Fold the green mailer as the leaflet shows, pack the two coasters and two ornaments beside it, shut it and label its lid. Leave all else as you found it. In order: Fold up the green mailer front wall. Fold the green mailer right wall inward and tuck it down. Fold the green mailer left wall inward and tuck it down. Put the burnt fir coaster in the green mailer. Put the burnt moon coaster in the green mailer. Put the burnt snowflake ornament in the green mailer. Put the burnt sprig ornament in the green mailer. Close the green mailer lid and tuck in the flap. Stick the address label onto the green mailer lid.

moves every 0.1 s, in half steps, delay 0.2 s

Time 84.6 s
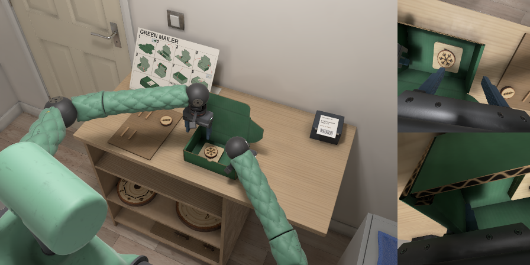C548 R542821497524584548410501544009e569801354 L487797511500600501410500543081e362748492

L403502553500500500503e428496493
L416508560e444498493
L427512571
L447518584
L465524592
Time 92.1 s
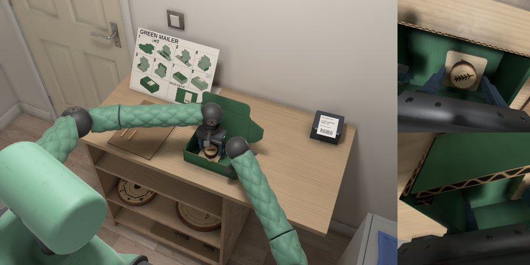C548 R542821497524584548410500544009e569801354 L505817502500600500410500544076e379757489

hold
R498496500502500499517 L498458500500500498495
R497490497502500499525 L498422501502500499490
R489460479 L489410503503506495500e493462513
R479428460500498498526 L480416507503514488500e472462514
R481414452502488500500 L465438516507526481500e442482509
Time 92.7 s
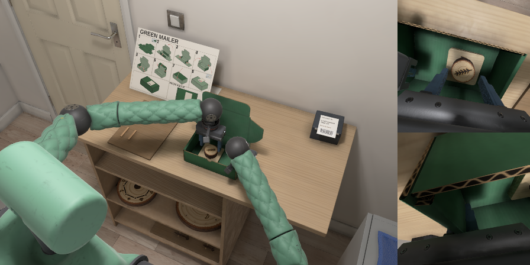C548 R542820496524584548410500544026e570800353 L505806502501600501410500544066e377752491

R488420456505476503503 L453458524509536473500
R506442468509462506500 L446474526509538469500
R519460480512450509503 L448476528509538469500
R528472486512444509500 L450478527509538469500
R530476487512442509503 L450478527509540469500
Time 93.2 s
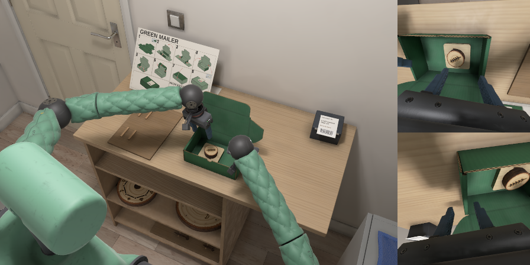C548 R540801486510582557403496523047e581793341 L494793508524597505428514568066e353750491

R532476487514442512500 L448478528511540470500
R530476487514442512503 L448476527511540470500e419508478
R528476486514444510500 L451474525509538469500
R528476488514442510500 L450476529509538469500
R531476493514444510500 L456474528509540469500
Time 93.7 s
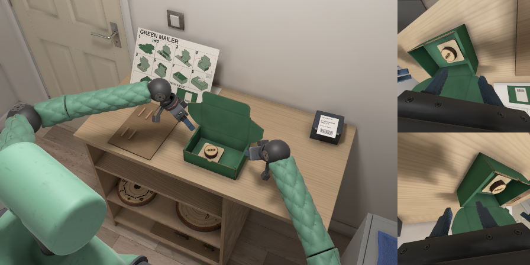C548 R548795482470574560406487469053e590784328 L481787516551586500464521591066e328752485

R532476504516444510503 L464466530510540467500
R535482527518448509500 L480458530510540467500
R538484555518456509500 L494452532511540470500
R540486573519466507500 L513442532511540470500
R540488582519474505500 L523434534511538470500
